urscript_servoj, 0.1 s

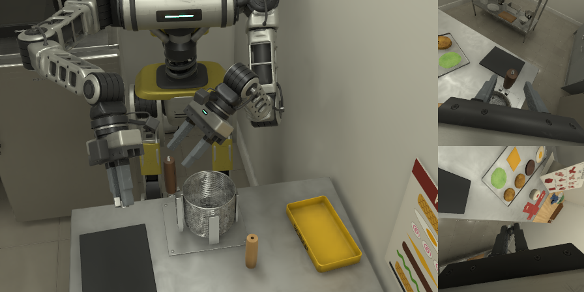R joints 99 21 -88 60 -109 60 -92, 710 -122 1158, 70 13 -70, 47 67 58, 14. L joints 42 0 -18 103 44 -98 161, 506 -15 1083, 34 -67 -66, -89 -46 1, 57. Torso joints 458. Camera 1418 -7 1891, -75 6 -65, 9 100 0
servoj([1.7318, 0.3698, -1.5330, 1.0392, -1.8948, 1.0435, -1.6027]) # right
rq_move(223) # right
servoj([0.7406, -0.0082, -0.3192, 1.7937, 0.7706, -1.7031, 2.8039]) # left
rq_move(123) # left
set_torso([0.458])

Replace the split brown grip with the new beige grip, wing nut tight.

servoj([1.7321, 0.3693, -1.5330, 1.0395, -1.8946, 1.0443, -1.6027]) # right
rq_move(254) # right
servoj([0.7067, -0.0281, -0.3539, 1.7362, 0.7307, -1.6221, 2.7646]) # left
rq_move(126) # left
